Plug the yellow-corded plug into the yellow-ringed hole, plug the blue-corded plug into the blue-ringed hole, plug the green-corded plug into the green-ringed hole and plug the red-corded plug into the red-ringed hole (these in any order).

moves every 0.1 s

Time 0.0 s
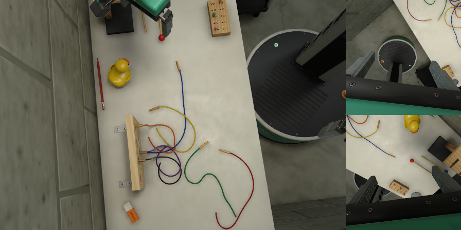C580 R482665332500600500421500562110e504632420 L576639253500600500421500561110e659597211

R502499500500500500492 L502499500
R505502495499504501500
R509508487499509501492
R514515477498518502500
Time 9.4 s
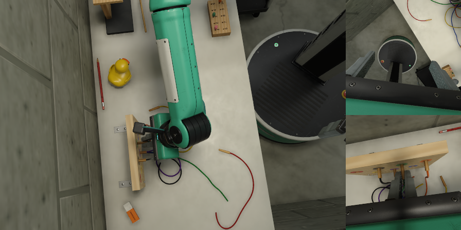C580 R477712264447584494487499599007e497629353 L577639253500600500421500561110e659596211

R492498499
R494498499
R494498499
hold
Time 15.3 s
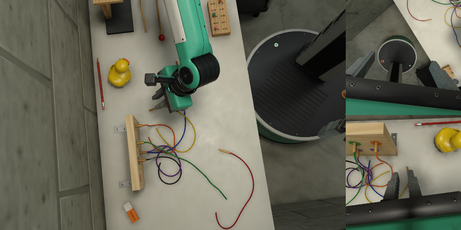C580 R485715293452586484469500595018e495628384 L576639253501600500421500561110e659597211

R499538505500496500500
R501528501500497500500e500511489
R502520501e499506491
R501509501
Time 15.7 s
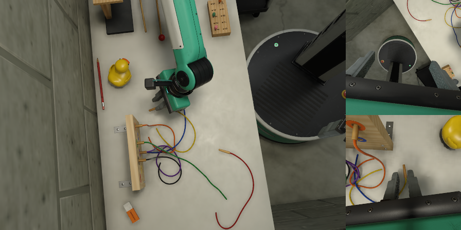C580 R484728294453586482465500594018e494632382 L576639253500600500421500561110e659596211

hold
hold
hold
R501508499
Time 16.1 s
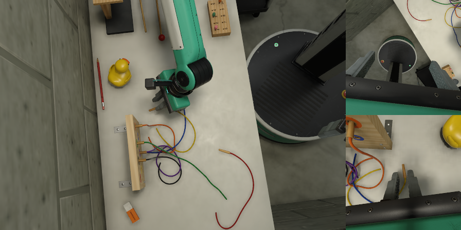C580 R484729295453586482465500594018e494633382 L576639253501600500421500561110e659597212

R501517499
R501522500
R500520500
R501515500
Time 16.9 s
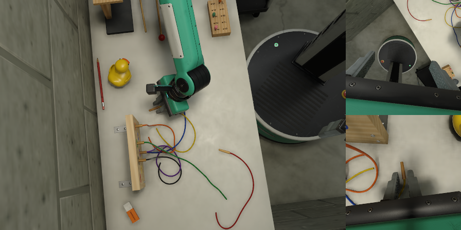C580 R484739294453586482465500594018e495638378 L577639253500600500421500561110e659597212

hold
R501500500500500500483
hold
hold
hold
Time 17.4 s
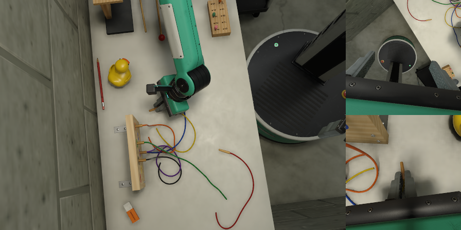C580 R484739294453586482465500594007e495638378 L576639253501600500421500561110e659597212

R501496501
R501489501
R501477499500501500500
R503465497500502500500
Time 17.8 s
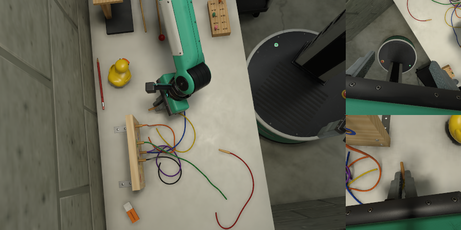C580 R484734294453586483466500594007e494636380 L576639253501600500421500561110e659597212

R506458492500503501500e499481498
R510457483500504501500
R514462472500505501500
R518471463500506501500
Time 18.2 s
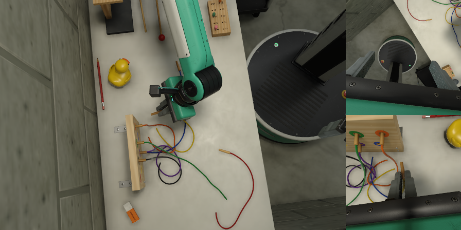C580 R488717285451586485471500596007e494629376 L576639253501600500421500561110e659597212

R521482457500507501500
R523491455500506501500
R522497454500506501500
R519501453500506501500e514505442
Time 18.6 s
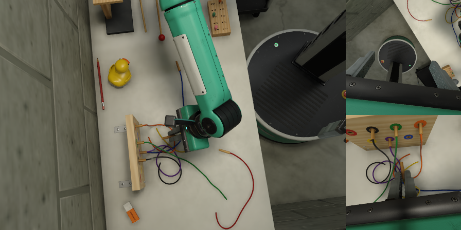C580 R497714266449585490480500598007e497629355 L576639253501600500421500561110e658597212

R510505452499505501500
R497511454499505501500
R484516465499504501500
R475516478
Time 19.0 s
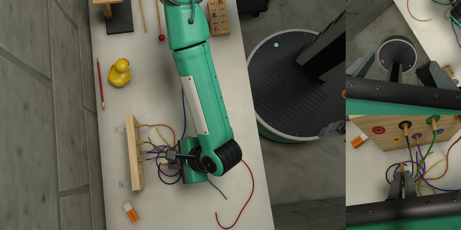C580 R494720249447585494487500599007e503633336 L577639253501600500421500561110e659597212

R473514490
R478510497500500500500
R486506500
R494501500
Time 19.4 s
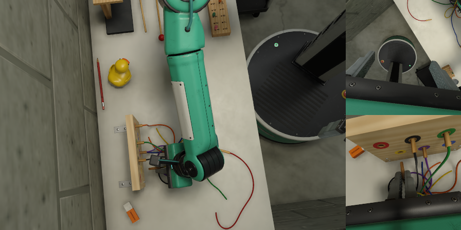C580 R486724247447585494488500599007e504637334 L576639253501600500421500561110e659597212

hold
hold
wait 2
R500499501
hold
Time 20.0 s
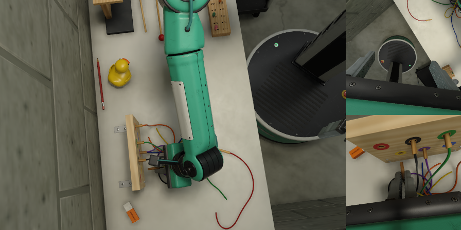C580 R486724247447585494487500599007e504637334 L576639253501600500421500561110e659597212

hold
R501499501
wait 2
R496499500
R492499500
R491499500
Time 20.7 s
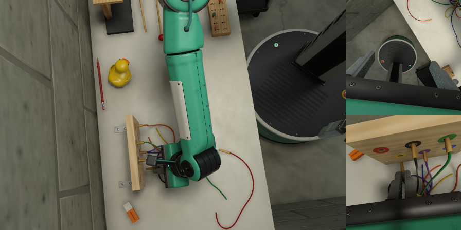C580 R484724247447585494487500599007e504637335 L577639253501600500421500561110e659597212

R493498500
R495498500
R495498500
R494499500
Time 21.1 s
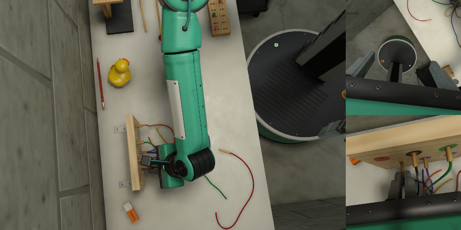C580 R481724247447585494487500599007e504637335 L577639253501600500421500561110e659597212

R493499499
R492499499
R492499499
R493499500
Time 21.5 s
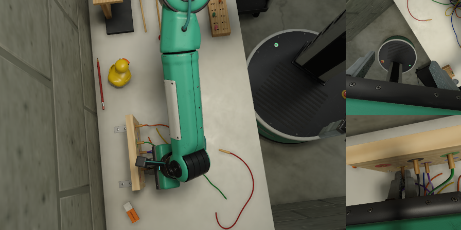C580 R479724246448585494488500599007e504638335 L577639253500600500421500561110e659597212

R493499500
hold
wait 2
R499498501
R501498501
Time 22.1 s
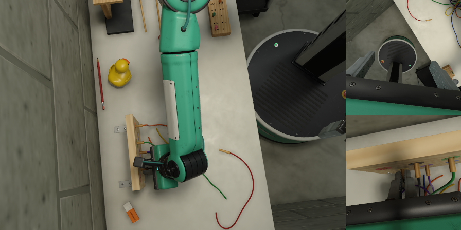C580 R477724246448585494487500599007e504638335 L577639253500600500421500561110e659597212

hold
R501498501500501501511
hold
hold
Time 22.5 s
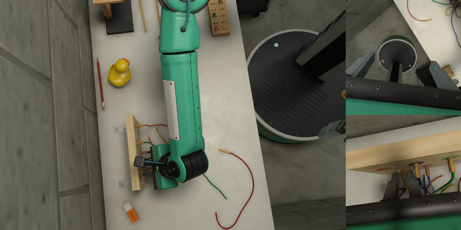C580 R477723246447585494488500599017e504638335 L576639253501600500421500561110e658597212

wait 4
R502499501
hold
R502499501
hold
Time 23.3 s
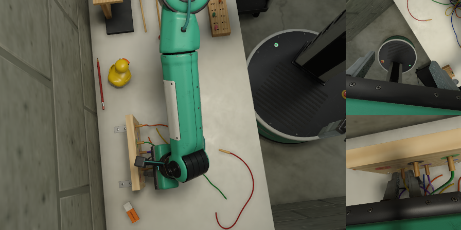C580 R478724246447585494488500599018e504638335 L577639253501600500421500561110e659597212

hold
hold
R508494501
R515489502
R524483506499501500500
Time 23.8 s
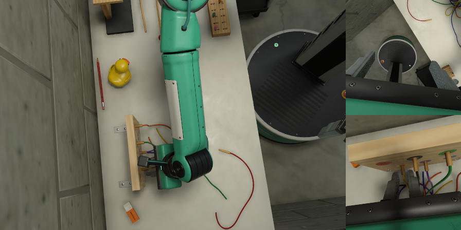C580 R480722247447585494488500599018e503636335 L576639253501600500421500561110e659597212

R531479512500503500500
R535477522500509500500
R534479532500515500500
R527484542500519499500e494491513
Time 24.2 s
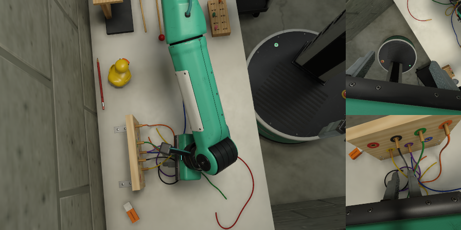C580 R493713255447585499500501600018e501631339 L577639253501600500421500561110e659597212

R521489548500522499500e494493517 Le500501500
R514493553500525499500
R510497554501527499500
R506500554501528499500
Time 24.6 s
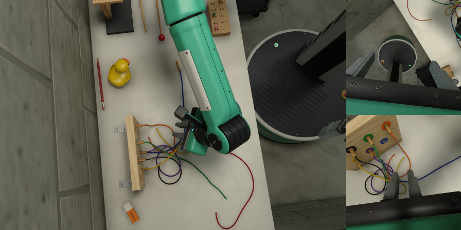C580 R500711276450585516533501594018e498629349 L577639253501600500421500561110e659597212

R505502556501529499500
R503503555500529500500
R502504555500529500500
R502507555500528500500
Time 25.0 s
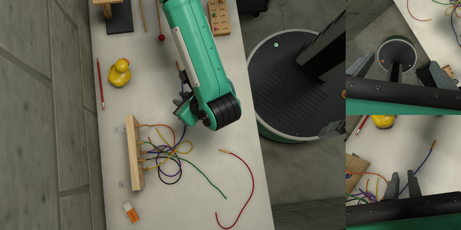C580 R501712298462586534568501573018e495632363 L576639253501600500421500561110e659597212

R502509554500527499500
R502513553500525499500
R502517549500522500500e500507533
R502524538500518500500e501509523
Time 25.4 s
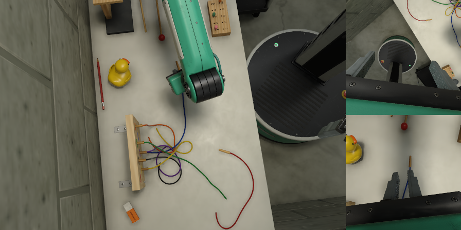C580 R502718320477586545589501545018e494635380 L576639253501600500421500561110e659597212

R501526524500513500500e501510512
R501524513500509500500
R501518504500505500500
R502509501500503500500
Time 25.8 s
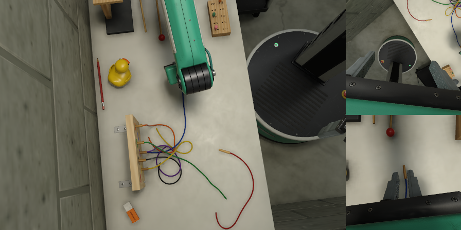C580 R501728327484587547595501531018e495639383 L576639253501600500421500561110e659597212

R502502500500501500500
hold
hold
R501499500
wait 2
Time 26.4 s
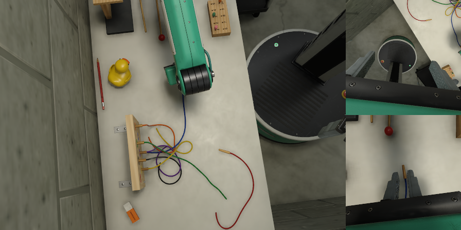C580 R502729327484587548595501531018e495639382 L576639253501600500421500561110e659597212

R501499499
hold
hold
hold
R501507500
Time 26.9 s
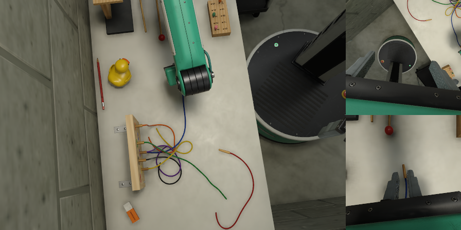C580 R502729326484587548595501531018e495639382 L576639253501600500421500561110e659597212

R501516500
R501521500500499500500
R501520500
R501516501
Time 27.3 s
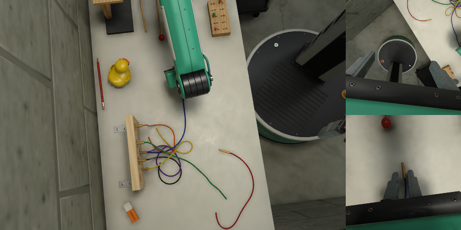C580 R501737326484586548595500531018e495643380 L576639253501600500421500561110e659597212

R501510500
hold
hold
hold
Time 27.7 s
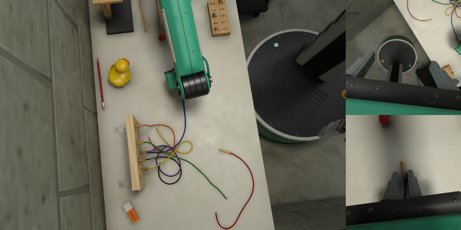C580 R501740326484586548595501531017e495644379 L576639253500600500421500561110e659597212

R501500500500500500483
hold
hold
hold
R501499501
